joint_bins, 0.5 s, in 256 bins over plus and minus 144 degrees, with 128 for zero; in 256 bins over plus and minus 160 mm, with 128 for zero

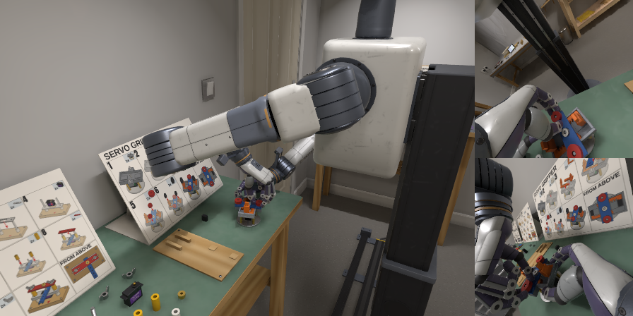R joints 33 50 -86 96 8 25 111, 367 -37 52, -36 90 -26, 93 37 -1, 47, tips 15 15 124, 24 77 125, 6 77 125, -10 43 56, -22 42 51. L joints 68 17 -100 97 104 -77 -93, 318 -7 77, 0 0 -100, 98 19 0, 15, tips 16 -30 124, 24 -61 125, 5 -61 125, -10 -40 62, -21 -39 55. Torso joints 825. Base. Camera -71 757 596, 48 -78 -39, -86 -52 -1

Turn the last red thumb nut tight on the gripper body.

128 128 128 128 128 128 128 85 129 132 128 128 126 127 128 127 128 128 128 128 128 128 128 130 120 125 124 127 117 109 1 128 122 125 128 132 125 128 129 127 128 127 125 127 127 125 129 128 128 128
